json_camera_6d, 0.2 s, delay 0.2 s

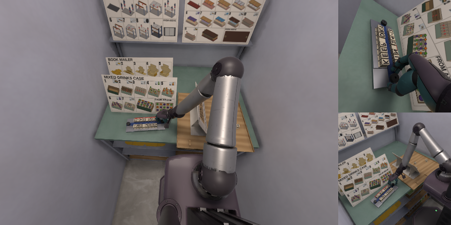R -53 69 904, -2 54 84, -87 -42 24, 32, tips 15 23 124, 23 70 126, 6 70 126, -10 40 66, -21 39 60. Base. Head 3 57. Camera 842, 0 -54 -84
{"arm": {"position": [-0.053, 0.069, 0.904], "rotation": [-0.484, 0.731, -0.482, -0.875, -0.418, 0.244], "gripper": 0.032, "thumb": [0.015, 0.023, 0.124], "index": [0.023, 0.070, 0.126], "middle": [0.006, 0.070, 0.126], "ring": [-0.010, 0.040, 0.066], "little": [-0.021, 0.039, 0.060]}, "base": [0.000, 0.000, 0.000], "head": [0.048, 1.001]}

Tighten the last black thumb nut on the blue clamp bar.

{"arm": {"position": [-0.048, 0.062, 0.905], "rotation": [0.003, 0.840, -0.543, -0.999, -0.016, -0.029], "gripper": 0.027, "thumb": [0.015, 0.027, 0.124], "index": [0.023, 0.065, 0.126], "middle": [0.006, 0.066, 0.126], "ring": [-0.010, 0.041, 0.066], "little": [-0.021, 0.039, 0.060]}, "base": [0.000, 0.000, 0.000], "head": [0.048, 1.001]}
